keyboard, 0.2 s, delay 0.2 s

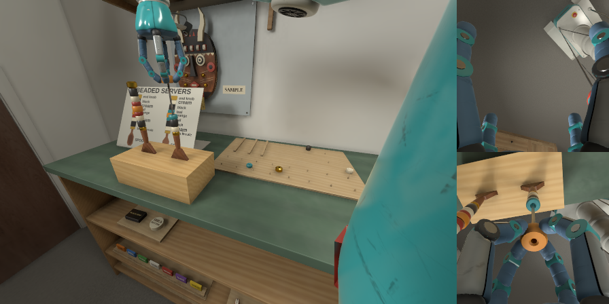R -145 -2 397, 1 100 1, 23 0 -97, 20, tips 0 -16 123, 18 0 123, 0 17 123, -16 0 123. L -390 -172 37, 0 100 0, 66 0 75, 126, tips 0 73 123, 73 0 123, 0 -73 123, -73 0 123. Base. Head -49 26. Camera 1102, 0 44 90, 100 0 0

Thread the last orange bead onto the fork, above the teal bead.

R> f20 s1 x15
